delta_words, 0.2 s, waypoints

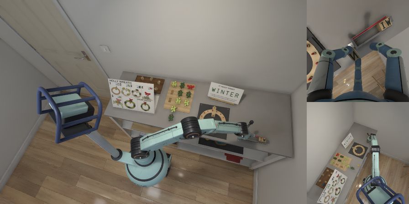R 444 1319 385, 34 93 13, 21 6 -97, 43, tips 0 -24 147, 36 20 147, -20 12 146. Base. Camera 2266, -15 87 47, 99 17 0

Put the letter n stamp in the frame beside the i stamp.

R right 1 ccw 1 close 15t500508497i500500500m507489495 B500471500
